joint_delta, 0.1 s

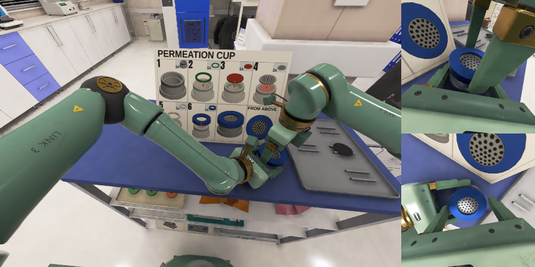R joints 80 46 -64 119 -147 136 157, 433 -198 955, -1 0 -100, 66 -75 -1, 92. L joints 102 -2 -122 108 158 59 98, 431 -194 915, 50 -78 -37, -84 -54 1, 78. Torso joints 274. Base. Camera 172 5 1308, 67 5 -74, 7 -100 0

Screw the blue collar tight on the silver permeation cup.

R502499498500503499493500 L500499500500500501500491 B500500500
